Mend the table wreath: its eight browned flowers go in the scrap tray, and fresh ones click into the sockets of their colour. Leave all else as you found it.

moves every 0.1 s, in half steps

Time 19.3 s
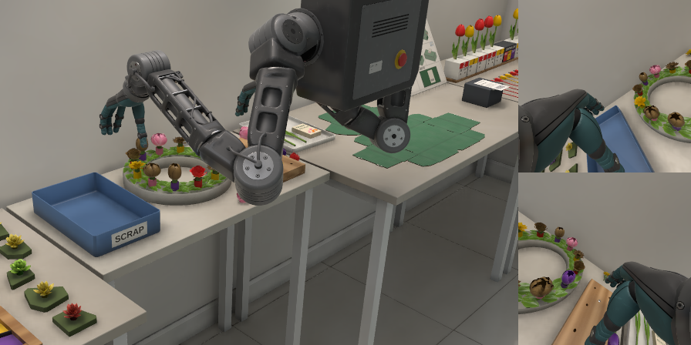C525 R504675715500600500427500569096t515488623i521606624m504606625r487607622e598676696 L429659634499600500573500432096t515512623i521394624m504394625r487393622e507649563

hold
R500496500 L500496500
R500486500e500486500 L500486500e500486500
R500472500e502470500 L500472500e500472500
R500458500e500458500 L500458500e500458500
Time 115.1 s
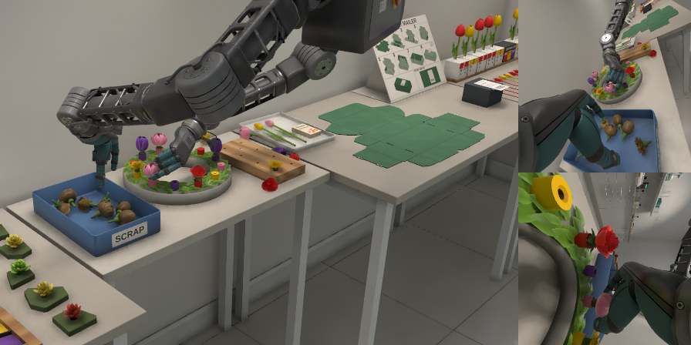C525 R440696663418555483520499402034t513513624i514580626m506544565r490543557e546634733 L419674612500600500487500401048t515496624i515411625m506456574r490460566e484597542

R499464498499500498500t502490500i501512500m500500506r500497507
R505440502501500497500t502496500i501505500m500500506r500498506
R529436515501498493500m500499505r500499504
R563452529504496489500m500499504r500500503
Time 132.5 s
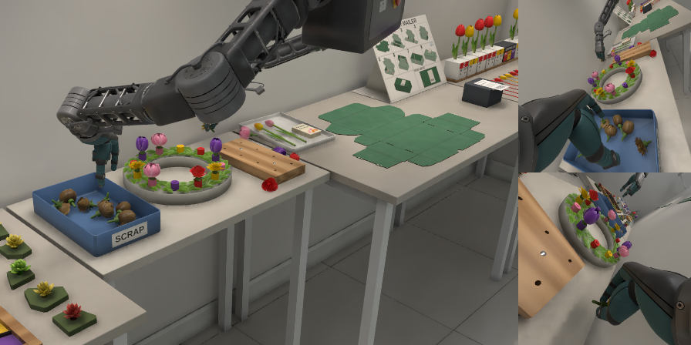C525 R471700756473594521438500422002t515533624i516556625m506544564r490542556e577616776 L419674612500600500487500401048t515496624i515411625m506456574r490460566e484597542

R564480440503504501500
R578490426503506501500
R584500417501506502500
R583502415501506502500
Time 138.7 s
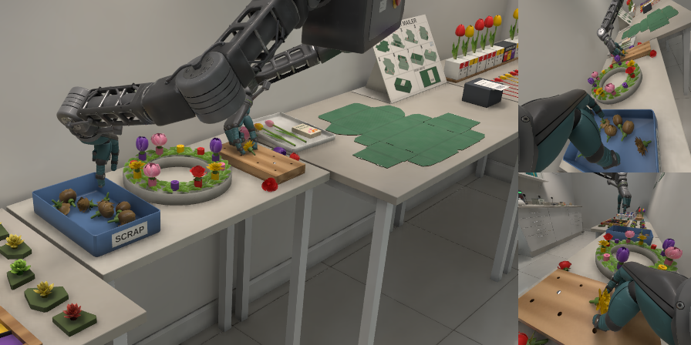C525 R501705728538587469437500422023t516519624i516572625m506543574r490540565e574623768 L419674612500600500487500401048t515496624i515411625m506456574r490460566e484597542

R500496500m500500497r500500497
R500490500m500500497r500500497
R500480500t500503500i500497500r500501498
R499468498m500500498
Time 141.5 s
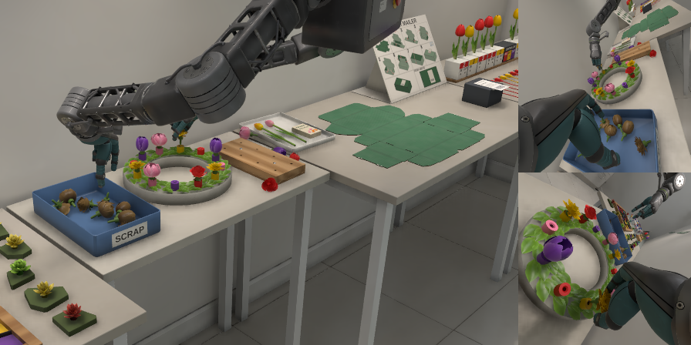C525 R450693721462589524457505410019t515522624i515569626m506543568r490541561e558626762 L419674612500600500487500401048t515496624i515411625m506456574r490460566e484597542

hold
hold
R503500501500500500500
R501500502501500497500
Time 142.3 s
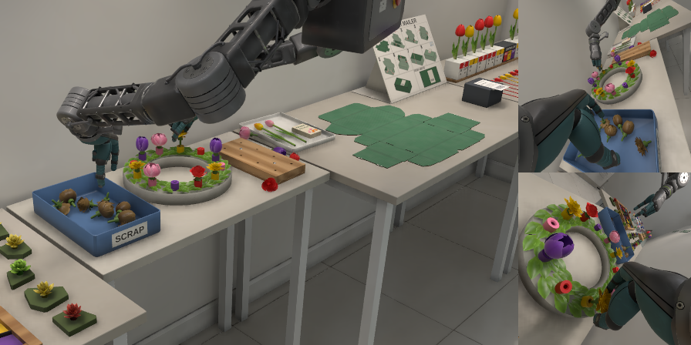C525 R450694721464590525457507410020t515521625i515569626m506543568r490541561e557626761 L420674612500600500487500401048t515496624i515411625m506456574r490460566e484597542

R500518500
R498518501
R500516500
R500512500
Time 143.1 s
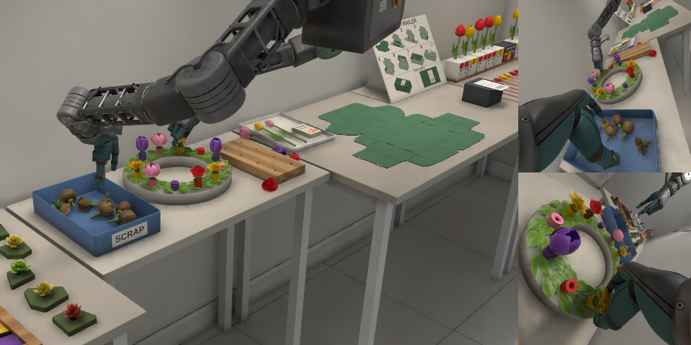C525 R450698721464590525457507410020t515521625i515570626m506543568r490541561e556626760 L419674612500600500487500401048t515496624i515411625m506456574r490459566e484597542

Rt500501500i500499500
R501500502t500499500i500501500
Rt500497500i500503500
Rt500495500i500505500
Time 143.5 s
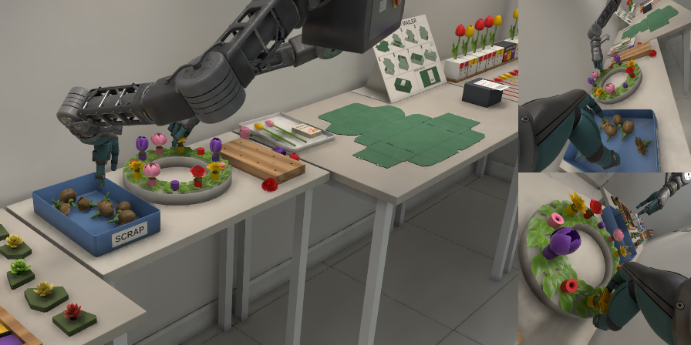C525 R450698721464590525457507410024t515519625i515572626m506543568r490541561e556626760 L419674612500600500487500401048t515496624i515411625m506456574r490460566e484597542

Rt500488500i500514500m500500502r500500502
Rt500492500i500511500m500500504r500499504
Rt500496500m500500504
Ri500501500m500500503r500500503
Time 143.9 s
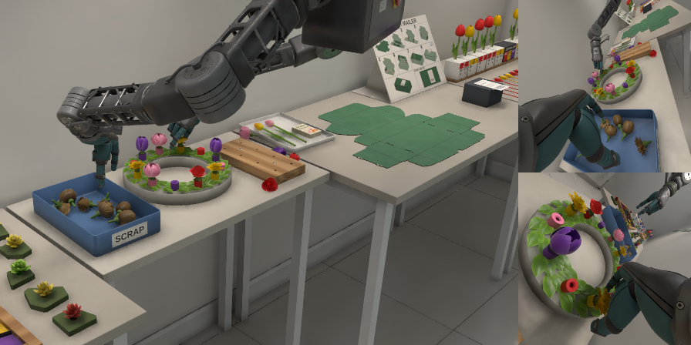C525 R450698721464590525457507410038t515511625i515584626m506543573r490540565e556626760 L419674612500600500487500401048t515496624i515411625m506456574r490460566e484597542

Rm500500502
Ri500499500r500500501
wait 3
R500500500501500502500
R498502501501500511500
R499506503501500520500
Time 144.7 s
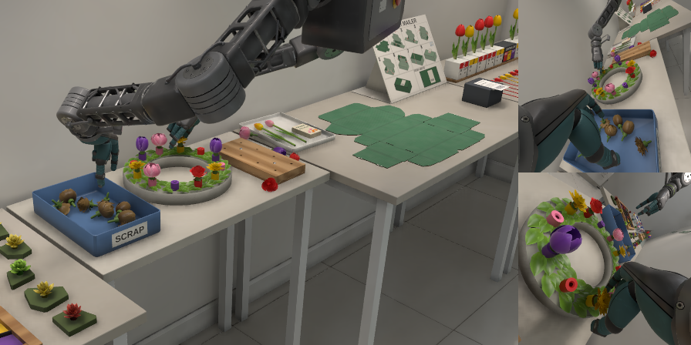C525 R450698721460588525456506410037t515511625i515583626m506543574r490540566e557626760 L419674612500600500487500401048t515496624i515411625m506456574r490460566e484597542

R501508506501498524500
R499508507501498524500
R498514505502500517500
R500520500
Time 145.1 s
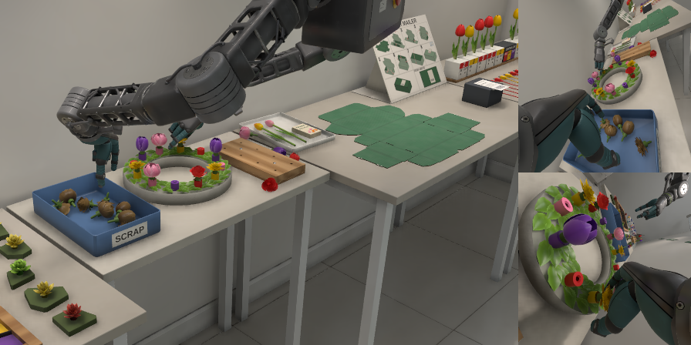C525 R449701723449582525456500410037t515511625i515583626m506543574r490540566e561627760 L420674612500600500487500401048t515496624i515411625m506456574r490459566e484597542

R504522498
R508520498
Rm500501502
R512518501m500501503
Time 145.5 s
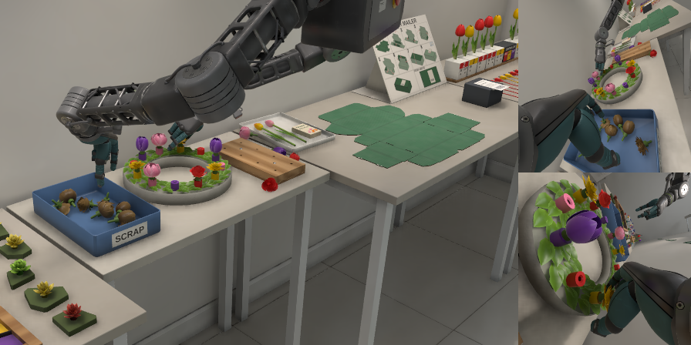C525 R449701722447581525456499410037t515511625i515583626m507543572r490540566e561628759 L419674612500600500487500401048t515496624i515411625m506456574r490460566e484597542

hold
Rm499501504
hold
R509508500t500498500i500502500m499501505
R504494500
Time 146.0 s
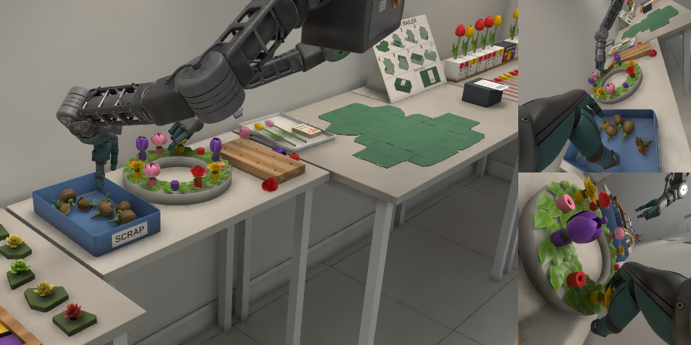C525 R449701722448582525456499410038t515511625i515583626m506544573r490540566e562628760 L419674612500600500487500401048t515496624i515411625m506456574r490460566e484597542

R502470499501498497500m500500505
R497442499
R515428504499494498500m501499499
R554442505500486496500m500500497
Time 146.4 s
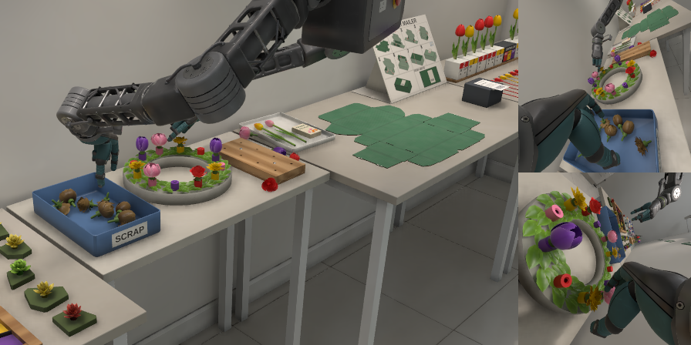C525 R450692722448582524458500409040t515509625i515585626m506544577r490540566e564626763 L419674612500600500487500401048t515496624i515411625m506456574r490460566e484597542

R590464507500482491500m500500497
R607484510499480489500
R612494510497478490500
R614498509498478492500
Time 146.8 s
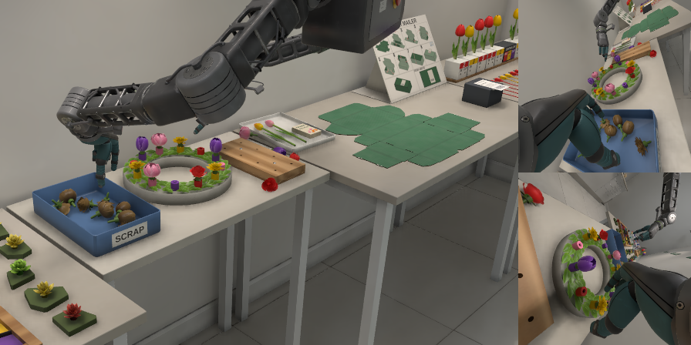C525 R470687724450585517471502404040t515509625i515585626m506544574r490540566e576617775 L419674612500600500487500401048t515496624i515411625m506456574r490460566e484597542

R614500511498480492500
R614502511498480492500
R613500512498480492500
R614500509499478489500
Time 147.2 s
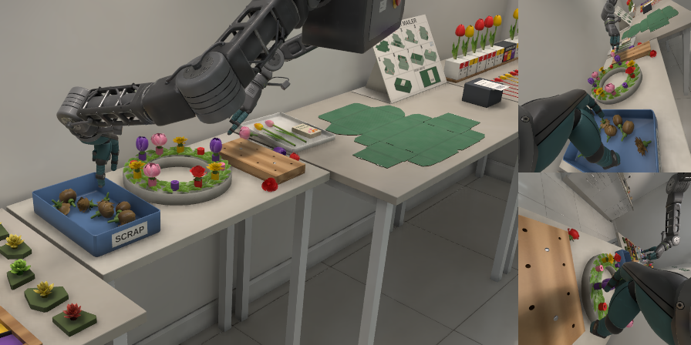C525 R493687726453588509485502401040t515509625i515585626m506544574r490540566e588605783 L419674612500600500487500401048t515496624i515411625m506456574r490460566e484597542

R614502509499478489500
R614504509499478489500
R614506509498480492500
R614508509498480492500
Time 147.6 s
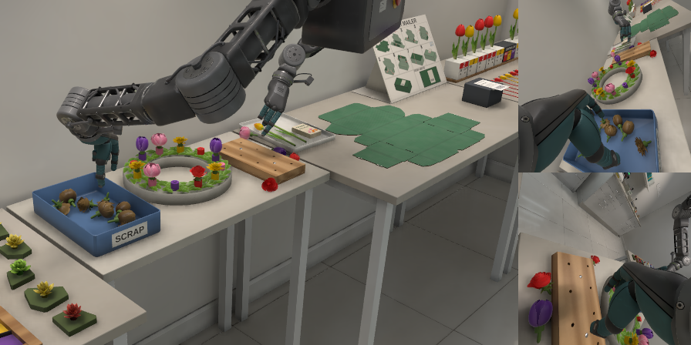C525 R516687727458591502500502400040t515509625i515585626m506544574r490540566e598592788 L419674612500600500487500401048t515496624i515411625m506456574r490459566e484597542

R609516509500480491500
R605530509499478489500
R583548506497480490500
R549566505498482492500
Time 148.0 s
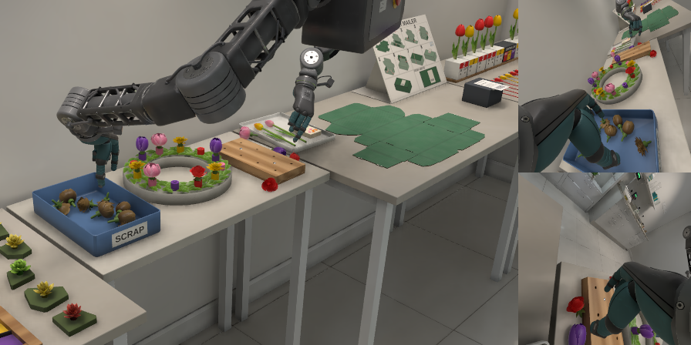C525 R537693729464593495514500401040t515509625i515585626m506544574r490540566e603586788 L420674612500600500487500401048t515496624i515411625m506456574r490460566e484597542

R519560502500488496500
R504532500
R503508501
R501500502
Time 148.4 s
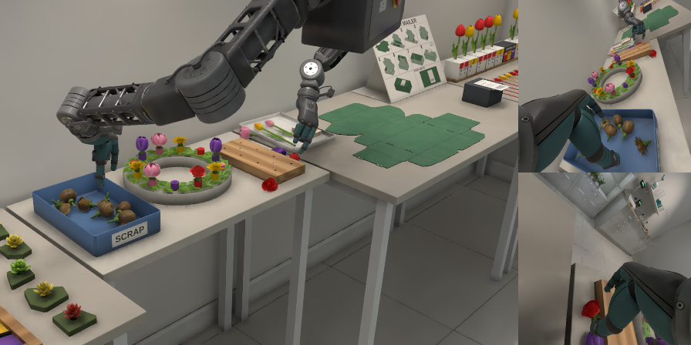C525 R540701729466594493519500402040t515509625i515585626m506544574r490540566e602591787 L419674612500600500487500401048t515496624i515411625m506456574r490460566e484597542

hold
hold
hold
R493524499500486500500t500504500i500497500
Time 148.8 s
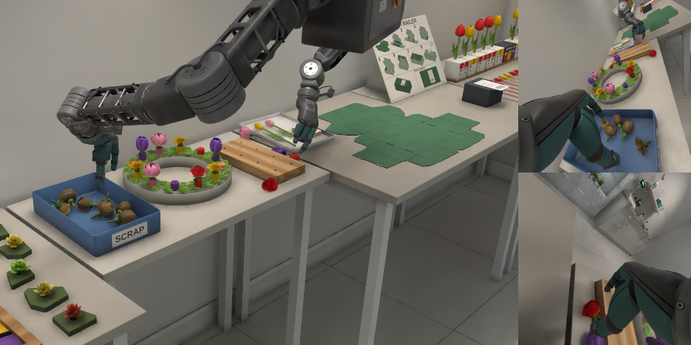C525 R540701729466594493519500402040t515509625i515585626m506544574r490540566e602591787 L419674612500600500487500401048t515496624i515411625m506456574r490459566e484597542

R487548495500476500500
R485554492500482500500t500499500i500501500
R491540495t500504500i500496500m500500499r500500499
R498522501t500499500i500501500m500499500r499500500
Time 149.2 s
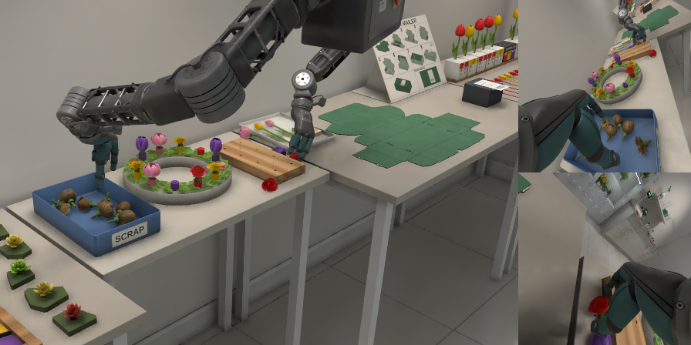C525 R537709728467594490530500405037t515511625i515583626m506544574r490540566e598600783 L419674612500600500487500401048t515496624i515411625m506456574r490460566e484597542

R501508502t500504500i500496500m500500499r500500499
Rt500500499i500500499m500500501r500500501
hold
R500500500t500499500i500501500
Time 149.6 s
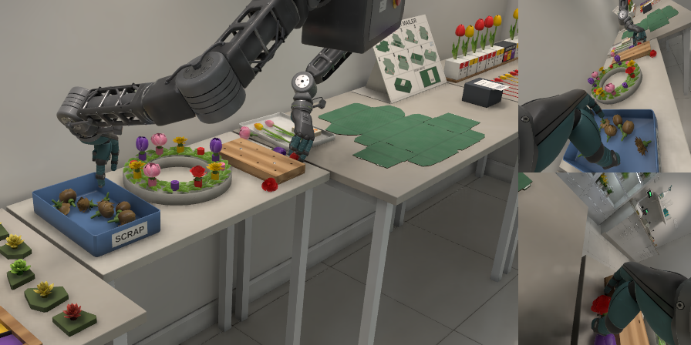C525 R537711728467594490530500405034t515513624i515581625m506544575r490540566e598601783 L419674612500600500487500401048t515496624i515411625m506456574r490459566e484597542

Rt500511500i500488500
Rt500504500i500496500m500500499r500500499
Rt500507499i501494499m500500497r500500497
Rt500503500i500495500m501500500r500500499
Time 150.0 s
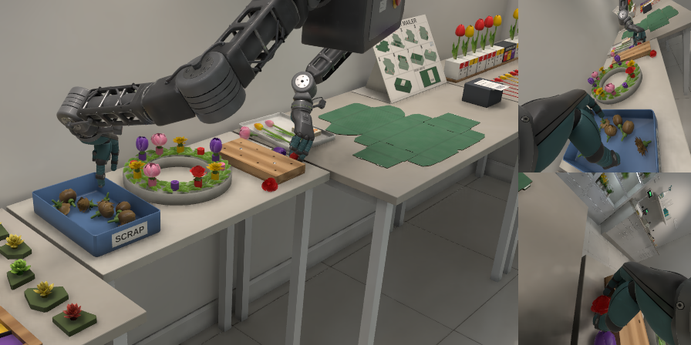C525 R537711728467594490530500405024t515520624i515574625m506544573r490540565e598601783 L419674612500600500487500401048t515496624i515411625m506456574r490460566e484597542

Ri500496500m500500501r500500501
Rt500498500i500501500
Rt500502500i500498500m500500499r500501500
Rt500505499i500495499m500500497r500500497
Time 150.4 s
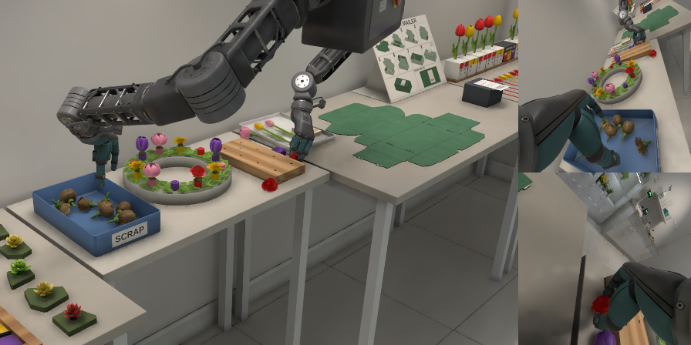C525 R537711728467594490530500405023t515520624i515573625m506544573r490541566e598601783 L419674612500600500487500401048t515496624i515411625m506456574r490460566e484597542

R500498500t500506499i500494499
R500490500t500506499i500494499m500500497r500500497
R500480500m500500497r500500497
R500468500m500500497
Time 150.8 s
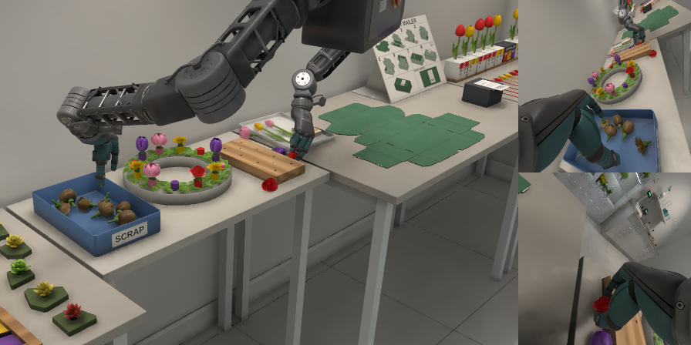C525 R537708728467594490530500405018t515523624i515569625m506544569r490541561e598599784 L419674612500600500487500401048t515496624i515411625m506456574r490460566e484597542

R500458500t500505500i501496500m500500497r500500497
R500450500m500500497r500501498
R500460500i501495499r500501498
R500478500t500506499i500493499m500501498r500501499
